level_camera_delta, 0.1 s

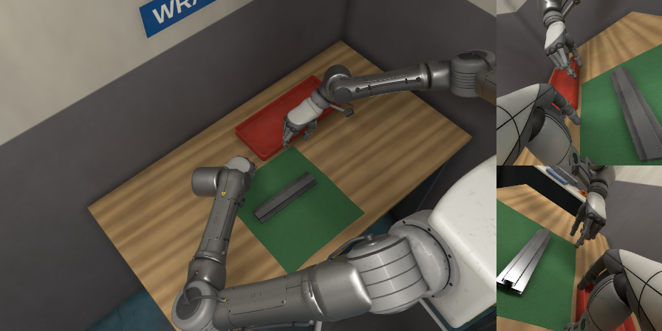R 117 1197 838, -11 99 -5, -89 -12 -43, 35, tips 13 15 134, 17 86 136, 6 47 80, -11 43 71. L -41 1206 691, 6 99 9, -53 11 -84, 35, tips 13 -15 134, 16 -86 136, 7 -47 80, -11 -44 71. Base. Camera 1269, -2 85 53, 100 3 0

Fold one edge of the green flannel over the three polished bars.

R479511496499482501501t500500500i500500500m500500500r500500499 L484500502501519499501t501500500i500500500m500501499r500500500 B500500500
